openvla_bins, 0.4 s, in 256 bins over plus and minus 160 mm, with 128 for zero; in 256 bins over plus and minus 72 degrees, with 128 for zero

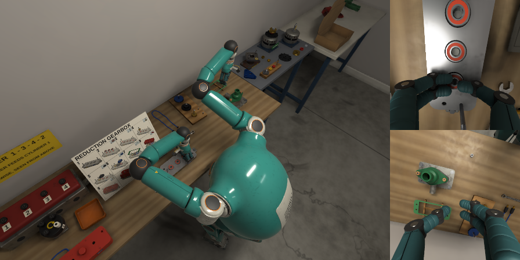R 184 -298 1381, -2 59 81, -50 69 -52, 17, tips 0 -18 146, 12 16 146, -12 16 146. L -64 156 1336, -2 59 81, -69 -59 42, 7, tips 0 12 126, 12 -12 128, -12 -12 128. Base. Camera 1195, 2 -59 -81

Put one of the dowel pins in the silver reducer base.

128 128 128 128 128 128 36 128 128 128 128 128 128 128 128 128 123 116 85 129 125 123 42 128 133 129 128 124 129 128 124 129 128 128 128
